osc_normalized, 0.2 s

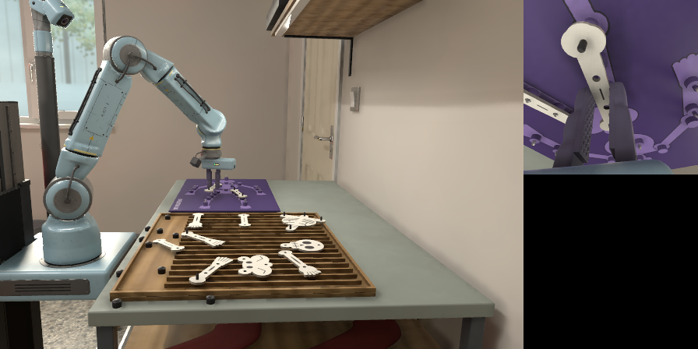R 432 197 908, 0 0 -100, -96 27 0, 15. Base. Camera 495 -1087 1173, 8 98 -18, 100 -7 2

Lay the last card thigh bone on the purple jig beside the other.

[-0.003, 0.002, -0.015, 0.000, 0.000, 0.000, 0.69, 0.000, 0.000, 0.000]
